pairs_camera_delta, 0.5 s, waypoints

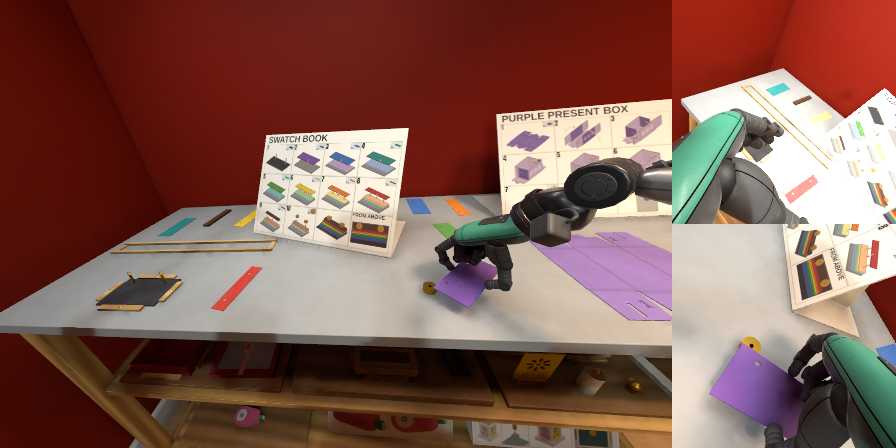R 240 98 407, 9 88 46, -63 -31 71, 34, tips 16 13 111, 16 80 110, 6 44 65, -10 41 57, -22 41 52. L -303 -55 136, 59 18 79, 77 14 -62, 96, tips 15 12 123, 21 -106 124, 4 -106 125, -13 -107 122, -28 -104 102. Base. Head 14 6. Camera 320, -9 -88 -46

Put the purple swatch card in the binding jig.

R: position x=-53 y=-32 z=-16 rotation rx=+1.8 ry=+19.8 rz=+10.4 grip=-15 thumb thumb_x=+0 thumb_y=+7 thumb_z=-1 index index_x=+1 index_y=-8 index_z=-1 middle middle_x=+0 middle_y=+1 middle_z=-2 ring ring_x=+0 ring_y=+1 ring_z=-1 little little_x=+0 little_y=+1 little_z=-2 | L: position x=+0 y=-1 z=+0 rotation rx=-0.1 ry=-0.1 rz=+0.0
